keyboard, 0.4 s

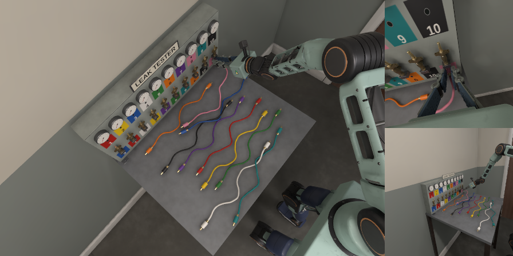R 29 870 651, -64 53 56, 66 0 75, 13. Base. Camera 938, -9 93 36, 100 10 0

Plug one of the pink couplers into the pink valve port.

> z18
